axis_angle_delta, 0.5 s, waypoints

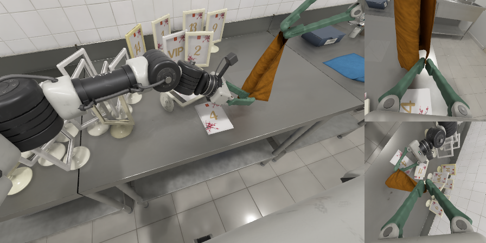R 512 -393 334, 41 58 -71, 47 53 70, 3. L 493 -357 120, -16 -87 -47, -98 18 0, 1. Camera 205 -23 513, 56 -18 -81, -31 -95 0

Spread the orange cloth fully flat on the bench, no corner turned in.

right position: 0.0 0.0 0.0; gripper: 0.5
left gripper: 0.0
